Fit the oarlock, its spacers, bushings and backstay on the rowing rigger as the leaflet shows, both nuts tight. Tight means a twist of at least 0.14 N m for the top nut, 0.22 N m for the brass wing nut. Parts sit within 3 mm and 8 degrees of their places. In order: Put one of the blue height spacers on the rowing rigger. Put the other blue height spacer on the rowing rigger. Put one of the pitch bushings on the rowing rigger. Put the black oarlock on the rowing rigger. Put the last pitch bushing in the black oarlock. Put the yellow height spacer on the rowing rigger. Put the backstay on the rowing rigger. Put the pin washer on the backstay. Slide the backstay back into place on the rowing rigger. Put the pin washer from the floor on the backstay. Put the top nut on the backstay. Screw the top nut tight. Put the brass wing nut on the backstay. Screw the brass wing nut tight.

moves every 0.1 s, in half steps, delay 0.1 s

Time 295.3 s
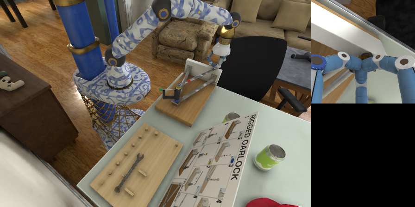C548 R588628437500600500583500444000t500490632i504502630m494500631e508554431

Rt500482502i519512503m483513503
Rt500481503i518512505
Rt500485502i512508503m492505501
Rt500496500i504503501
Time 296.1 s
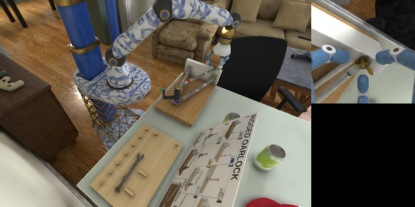C548 R589629438500600500582500443040t500471633i524514633m476514633e509555432

Rt500501499
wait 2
R500502500500486500500
R502502498500474500500
R502504498500470500500
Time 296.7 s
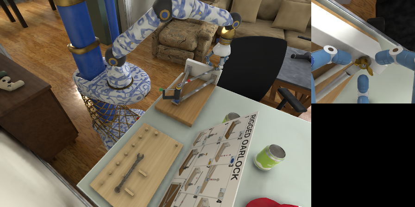C548 R589630437500600500588500452039t500473632i524514633m476514633e509555431

R500504498500468500500
R500502498500468500500t500502499i497498498m503498498
R500502500500470500500t500501500i498499500m501499500
R500502500500482500500t500502500i497498499m503498499
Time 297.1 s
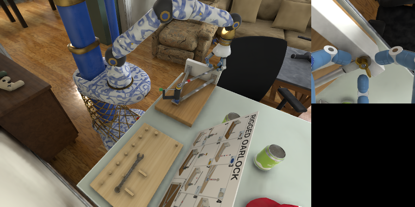C548 R589630437500600500596500472037t500473632i523513632m477513632e509555430

Rt500504499i494497498m506497498
Rt500500501i500500501m500500501
Rt500501501i499500501m501500501
Rt500503501i497499502m503499502
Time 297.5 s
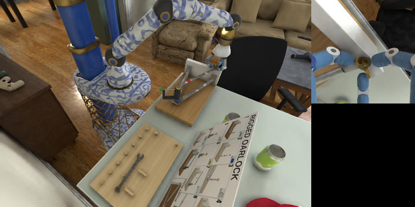C548 R589630437500600500597500476032t500475632i520512632m480512632e510556430

Rt500504500
Rt500505500i496497500m504497500
Rt500504500i495497500m505497500
Rt500504500i495497500m505497500
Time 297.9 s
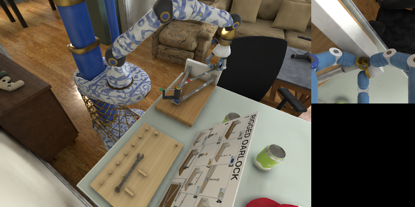C548 R589630437500600499597500476023t500480633i516510633m483510633e510556430

Rt500504500i495497500
Rt500504500i495497500m505497500
Rt500504500i499499500m505497500
Rt500505500i500500499m500500499
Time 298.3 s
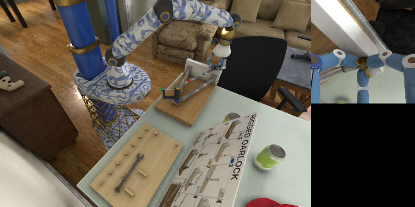C548 R589630437500600500597500476013t500484633i512507634m488506634e510556430

Rt500505500
Rt500505499m499501499
Rt500501499i499499499m501500499
Rt500506495i491494493m509495494
Rt500512490i483490486m517491487
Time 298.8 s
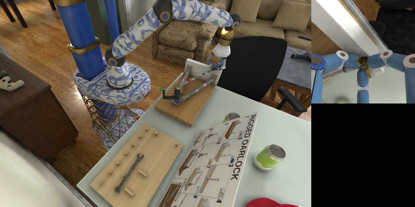C548 R589630437500600500597500476012t500487634i513508633m488507633e509555430

Rt500517487i479487481m520489482
Rt500514490i481489485m517491486
Rt500511493i485491489m513493490
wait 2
R500498500500514500500
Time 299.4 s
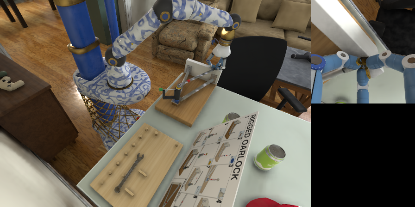C548 R589631437500600500597500476008t500488632i512507632m490505631e509556430

R500498500500528500500t500512491i484490486m515492487
R500498502500534500500t500514489i481489484m517491485
R500498502500534500500t500515488i479489482m518490483
R500498502500534500500m517490484
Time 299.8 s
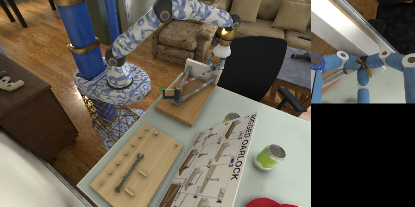C548 R589631437500600500592500460008t500488632i513506632m492505631e509555431

R503498503500536500500
R503498503498536500500m516489484
R503498503498532500500
R503498503500520500500
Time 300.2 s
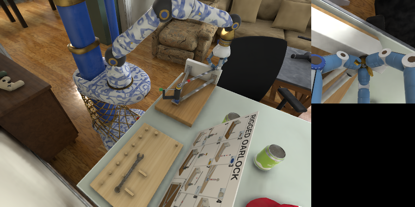C548 R589631437500600500578500438008t500488632i514505632m493506631e509555432

hold
hold
R505498503498512500500i477491481m515488484
R505498503498524500500
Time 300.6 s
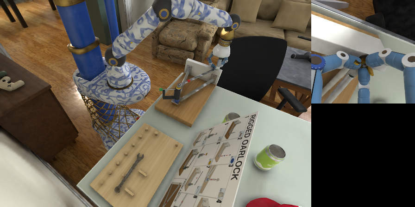C548 R589631437500600500573500432008t500488633i514505633m493506631e509555432

R505498503498530500500
R505498503500528500500
R505500503500516500500
Ri476493481m514488485
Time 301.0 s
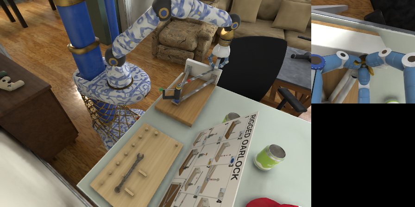C548 R588630437501600500559500419008t500488633i514504633m493506631e509554433

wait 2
Rt500508494i486495492m507493493
Rt500499500i499500500m501500500
Ri501500500m499501500
Rt500498500i501501500m498502500
